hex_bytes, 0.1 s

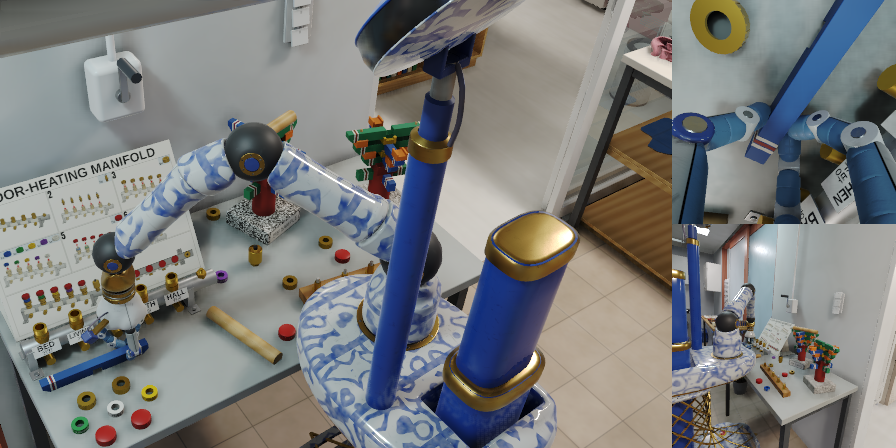R -311 1199 1003, 0 100 -1, -55 1 83, 10, tips 0 -19 146, 5 8 142, -5 8 142. Base. Camera 1964, 6 64 76, 100 -9 0

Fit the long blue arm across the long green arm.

8028007C9800800800D18800800800800800800800800800800800800
